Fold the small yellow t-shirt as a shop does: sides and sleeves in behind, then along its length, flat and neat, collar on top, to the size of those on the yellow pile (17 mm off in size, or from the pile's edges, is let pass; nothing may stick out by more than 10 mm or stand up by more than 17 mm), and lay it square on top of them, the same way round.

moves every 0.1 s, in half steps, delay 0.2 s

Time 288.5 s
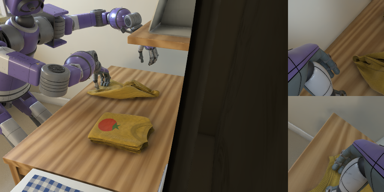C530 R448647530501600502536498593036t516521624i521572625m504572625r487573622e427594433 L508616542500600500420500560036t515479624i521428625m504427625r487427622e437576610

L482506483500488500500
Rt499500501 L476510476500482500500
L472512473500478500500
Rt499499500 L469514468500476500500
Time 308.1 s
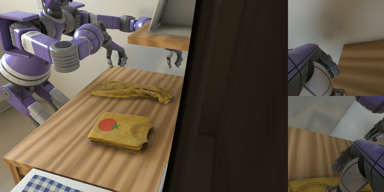C530 R469619536501600500580500561034t515522624i521571626m504571625r487572622e430576446 L548626558500600500405501468033t515477624i521429626m504429625r487428621e479583612

R517490442501510502500 L492496469500534500500
R521492447500510500500 L492494469500534500500
R522496451500508500500 L494494468500536500500e499494504
R523500455498506501500 L493494466500536500500e501492502
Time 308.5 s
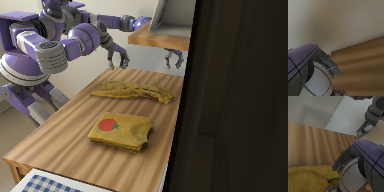C530 R473616523500600501584500554034t515522624i521571626m504571625r487572622e422576439 L546625552500600500400500493034t515478624i521429626m504429625r487428621e479583613

R526500456498506501500 L493494466498536501500
R530502455499506498500 L492494467498536501500
R535504453500508500500e484498490 L492494469500534500500
R539506452500506500500e487496492 L494494468500534500500
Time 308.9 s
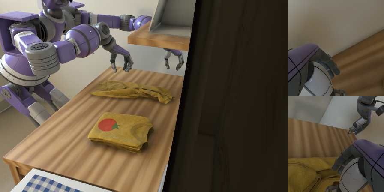C530 R478616513500600500586500550034t515522624i521571626m504571625r487572622e418576436 L545624544500600500402500520034t515478624i521429626m504429625r487428621e479582613

R543506451500506500500 L494494468500534500500
R545508450500506500500 L492496469500534500500
R545506450499506498500 L493494471498532501500
R544506452499506498500 L493496473498530501500
